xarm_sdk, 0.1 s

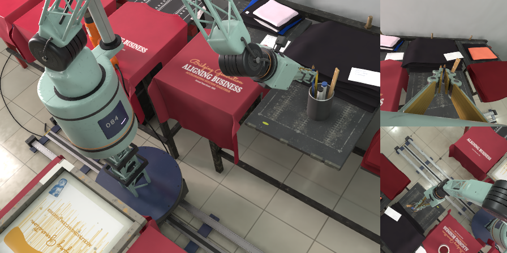R 728 386 208, 22 70 -68, 96 -26 5, 6. Base. Camera 1091 -427 1127, -48 39 -79, 78 61 -17
arm.set_servo_cartesian([727.8, 385.8, 207.5, 176.0, -47.0, 77.8])
arm.set_gripper_position(28)
base.move(0.0, 0.0, 0.0)

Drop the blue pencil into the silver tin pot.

arm.set_servo_cartesian([728.1, 385.4, 172.7, 175.6, -46.7, 77.7])
arm.set_gripper_position(0)
